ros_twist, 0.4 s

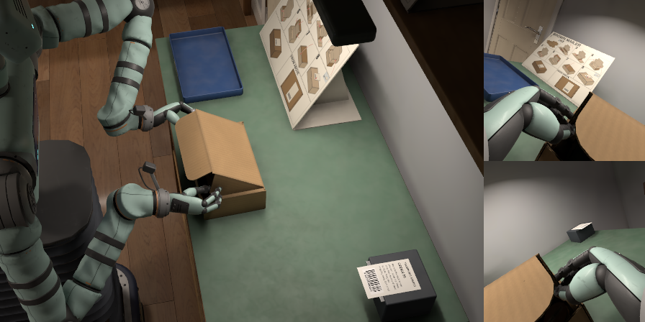R 472 -107 896, 74 60 -31, 63 -78 0, 4, tips 11 30 104, 20 48 107, 4 47 105. L 465 110 895, 77 -56 -31, -59 -81 0, 5, tips 12 -31 104, 19 -49 106, 3 -48 104. Base. Camera 363 -1068 2095, 12 65 -75, 98 -19 -1

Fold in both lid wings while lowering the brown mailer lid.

right_twist: {linear: {x: 0.002, y: -0.006, z: 0.000}, angular: {x: 0.00, y: 0.00, z: 0.00}}
right_gripper: {position: 0.005}
right_thumb: {thumb_x: -0.009, thumb_y: -0.034, thumb_z: 0.011}
right_index: {index_x: 0.005, index_y: 0.034, index_z: 0.012}
right_middle: {middle_x: 0.000, middle_y: 0.012, middle_z: 0.004}
left_twist: {linear: {x: 0.000, y: 0.000, z: 0.000}, angular: {x: 0.00, y: 0.00, z: 0.00}}
left_gripper: {position: 0.000}
left_thumb: {thumb_x: 0.007, thumb_y: -0.001, thumb_z: 0.001}
left_index: {index_x: 0.000, index_y: 0.000, index_z: 0.000}
left_middle: {middle_x: 0.000, middle_y: 0.000, middle_z: 0.000}
cmd_vel: {linear: {x: 0.000, y: 0.000}, angular: {z: 0.000}}
